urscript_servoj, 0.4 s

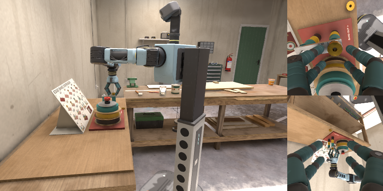R joints 70 97 -63 107 -46 83 17, 388 -334 1166, 7 67 -74, -99 11 1, 46, tips 19 -31 131, 19 31 131, -19 30 131, -19 -31 131. L joints 93 43 -104 105 -91 78 -86, 457 155 1001, -1 0 -100, -84 -54 1, 40, tips 19 28 131, 19 -29 131, -19 -27 131, -19 27 131. Torso joints 794. Base. Camera -480 1018 1322, 58 -77 -26, -80 -60 2
servoj([1.2152, 1.6860, -1.0933, 1.8694, -0.7970, 1.4510, 0.3032]) # right
rq_move(151) # right
set_thumb([0.019, -0.031, 0.131]) # right
set_index([0.019, 0.031, 0.131]) # right
set_middle([-0.019, 0.030, 0.131]) # right
set_ring([-0.019, -0.031, 0.131]) # right
servoj([1.6178, 0.7527, -1.8096, 1.8241, -1.5825, 1.3645, -1.5030]) # left
rq_move(163) # left
set_thumb([0.019, 0.028, 0.131]) # left
set_index([0.019, -0.029, 0.131]) # left
set_middle([-0.019, -0.027, 0.131]) # left
set_ring([-0.019, 0.027, 0.131]) # left
set_torso([0.794])
set_base([0.000, 0.000, 0.0000])

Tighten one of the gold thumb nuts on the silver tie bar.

servoj([1.2183, 1.6845, -1.0891, 1.8676, -0.7964, 1.4560, 0.3078]) # right
rq_move(150) # right
set_middle([-0.019, 0.030, 0.130]) # right
servoj([1.6123, 0.7284, -1.7977, 1.8531, -1.5901, 1.3664, -0.4611]) # left
set_middle([-0.019, -0.028, 0.131]) # left
set_torso([0.792])
set_base([0.000, 0.000, 0.0001])
